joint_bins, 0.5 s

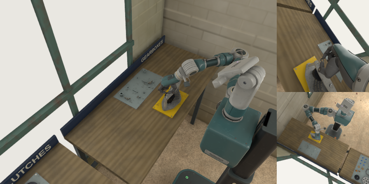R joints 79 77 -74 137 72 -64 34, 417 -166 152, 0 0 -100, 87 49 0, 5, tips 18 32 106, 18 61 108, 6 44 64, -10 41 58, -22 41 53. Torso joints 649. Base. Camera 64 644 1091, 39 -56 -73, -82 -57 0

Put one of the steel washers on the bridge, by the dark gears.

127 130 128 129 128 130 126 7 127 127 129 127 129 128 128 128 130 128 128 128 128 128 129 128 128 128 128
